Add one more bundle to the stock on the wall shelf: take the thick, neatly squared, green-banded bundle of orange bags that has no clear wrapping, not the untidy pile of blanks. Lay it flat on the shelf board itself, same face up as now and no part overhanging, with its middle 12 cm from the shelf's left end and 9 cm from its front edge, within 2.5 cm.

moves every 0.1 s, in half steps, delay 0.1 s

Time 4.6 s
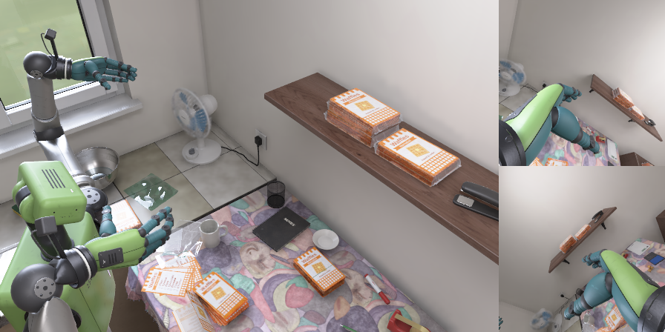C541 R448652394502521598600507496096t515488623i521606624m504606625r487607622l472604602e441710302 L407653526586531459460490409096t515512623i521394624m504394625r487393622l472396602e328714547

hold
Lt500501499i500498499
Lt500508497i500491496m500495498r500498499
Lt499515492i500484491m500490494r500492495l499495497
Lt501520487i500478485m500481487r500485490l499489492
Lt502517486m500481486r500483488l498482484
Lt500510491i500490490l499487487
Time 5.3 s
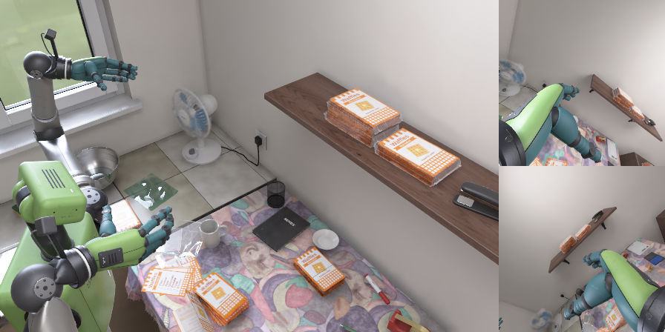C541 R448652394502521598600507496096t515488623i521606624m504606625r487607622l472604602e441710302 L407653526585531459460490409096t515528614i521377615m504380616r487382615l471388597e328714547

Lt499506494i500495494m500493494r500492494
Lr500494495l499496495
Ll499497496
L511510501l499495494
L527524504503502501500l499497496
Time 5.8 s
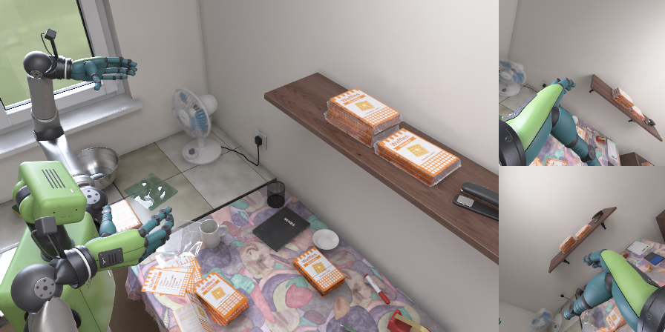C541 R448652394502521598600507496096t515488623i521606624m504606625r487607622l472604602e441710302 L407653526586531459460490409096t515536606i521370607m504369608r487370605l470378587e328714547

L547542507505504502500l499497496
L565558509506506504500
L575570510506506504500
L579574509506506506500
L579576509508506506500
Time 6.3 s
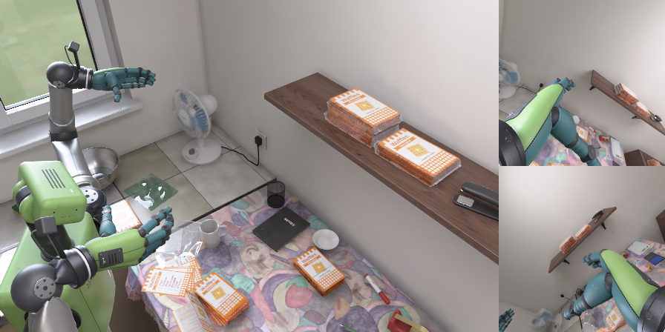C541 R448652394502521598600507496096t515488623i521606624m504606625r487607622l472604602e440710302 L420666528583535457456493410096t515536606i521370607m504369608r487369605l469375583e337722554

L579574507508506506500
L579576507508506506500
L579580507506506506500
L576578506506504504500
L576578506508504504500
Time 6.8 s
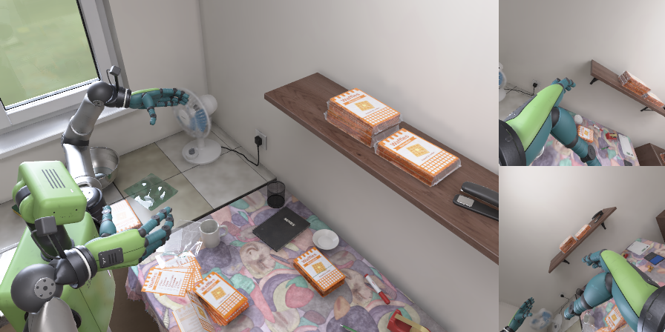C541 R448652394502521598600507496096t515488623i521606624m504606625r487607622l472604602e440710302 L442687530578542453450496413096t515536606i521370607m504369608r487369605l469375583e342731557

L578580505508506506500
L577582503508506506500
L577582501508506506500
L574580500506506506500
L574582500506506506500
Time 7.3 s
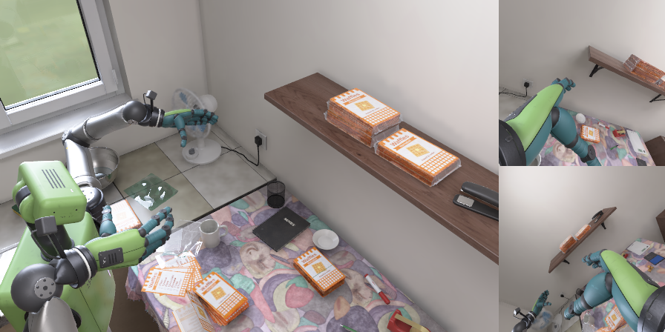C541 R448652394502521598600507496096t515488623i521606624m504606625r487607622l472604602e441710302 L465711531572550452444500417096t515536606i521370607m504369608r487369605l469375583e346729558

L574584500508506506500
L573584498508506504500
L573584496508506504500
L572584494508504506500
L572586494508504506500
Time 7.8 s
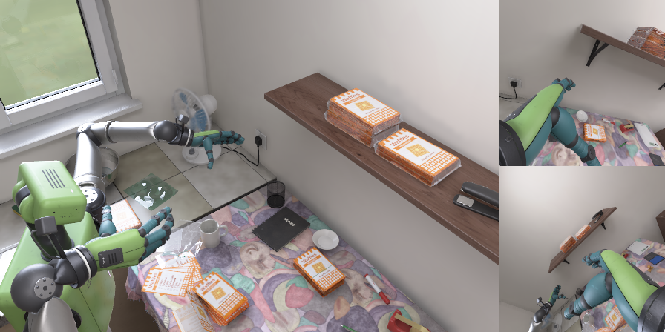C541 R448652394503521598600507496096t515488623i521606624m504606625r487607622l472604602e441710302 L482731530567555450439503421096t515536606i521370607m504369608r487369605l469375583e357728562

L573588492508506506500
L571586490508508506500
L570586489508506506500
L568586489508506506500
L568586487508506506500
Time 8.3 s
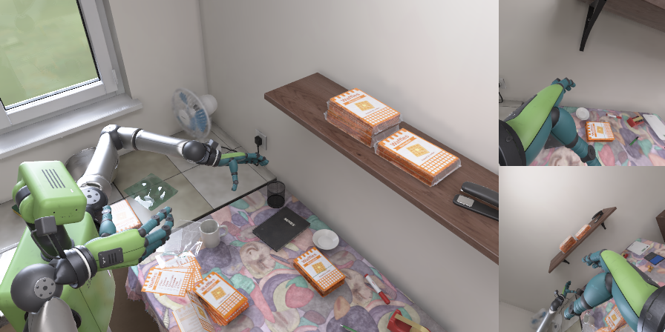C541 R448652394503521598600507496096t515488623i521606624m504606625r487607622l472604602e440710302 L504757527560563451433506426096t515536606i521370607m504369608r487369605l469375583e381735564

L565584486508506506500
L566586483508506506500e572530488
L566586483508506506500
L566586482508508504500
L564588482508506506500
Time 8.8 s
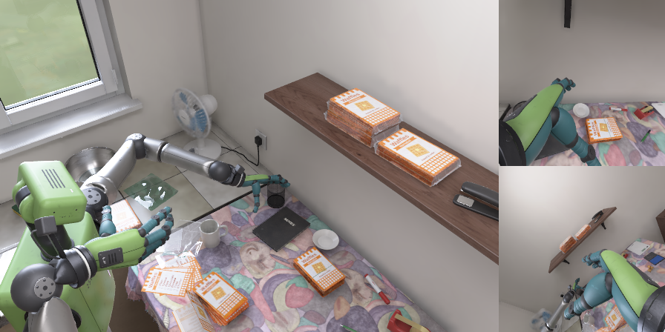C541 R448652394503521598600507496096t515488623i521606624m504606625r487607622l472604602e441710302 L521781523553570452428507431096t515536606i521370607m504369608r487369605l469375583e401745560

L563588480508506506500
L562586478508506506500
L560588479508506506500e569536459
L562588477510508503500e568534453
L560586477510508503500e569534449
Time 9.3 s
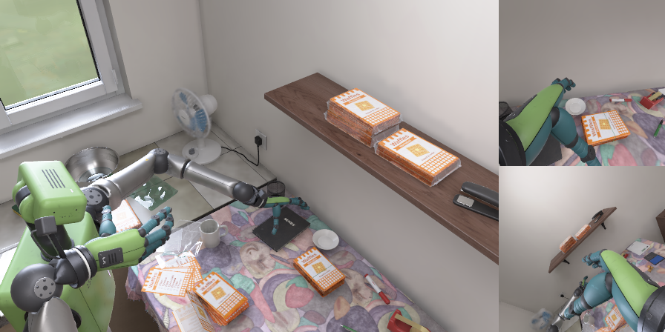C541 R448652394503521598600507496096t515488623i521606624m504606625r487607622l472604602e441710302 L537803518546575453423507436096t515536606i521370607m504369608r487369605l469375583e416753552

L557584476508506506500
L550570480508504504500
L539554484505504502500
L523534492503502501500
L510512499
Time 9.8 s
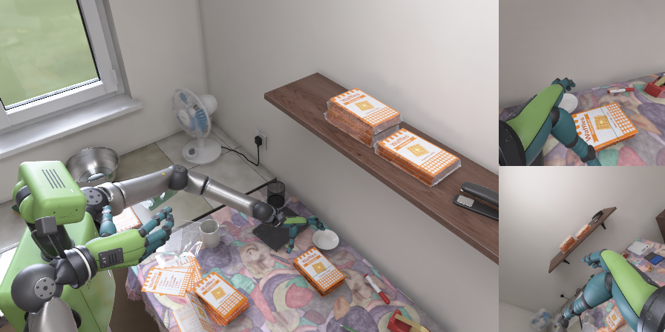C541 R448652394503521598600507496096t515488623i521606624m504606625r487607622l472604602e441710302 L550823513540580456419509442096t515536606i521370607m504369608r487369605l469375583e432761538

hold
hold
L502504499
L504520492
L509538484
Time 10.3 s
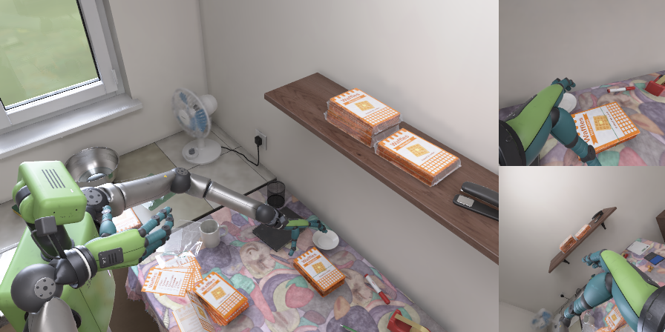C541 R448652394502521598600507496096t515488623i521606624m504606625r487607622l472604602e441710302 L552826512540580456419509442096t515536606i521370607m504369608r487369605l469375583e434763536

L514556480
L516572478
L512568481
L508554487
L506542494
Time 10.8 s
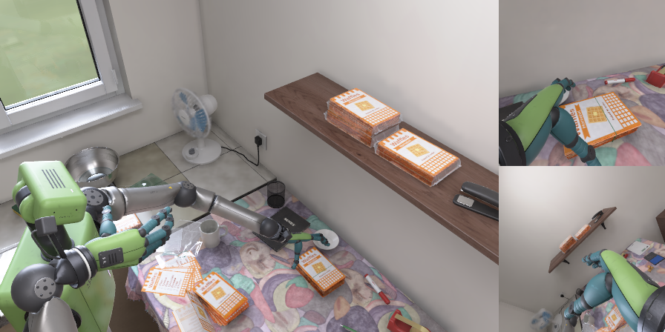C541 R448652394503521598600507496096t515488623i521606624m504606625r487607622l472604602e441710302 L555840507540580456419509442096t515536606i521370607m504369608r487369605l469375583e439771526

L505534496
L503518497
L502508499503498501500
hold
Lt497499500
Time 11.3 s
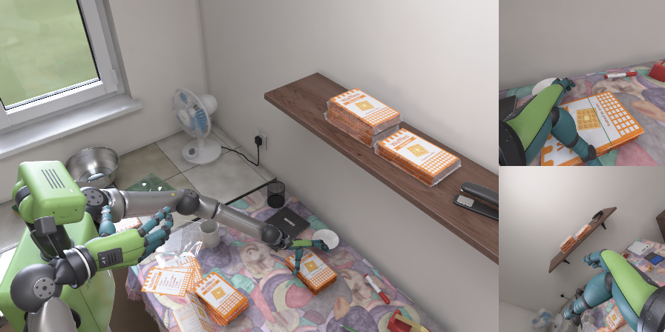C541 R447652394502521598600507496096t515488623i521606624m504606625r487607622l472604602e441710302 L556847506539581456419508442096t517537606i521370607m504369608r487369605l469375583e441773521

L502502499
L494490502e491498516
L484480508499498498500t498499501
L471486514499496498500
L463504517
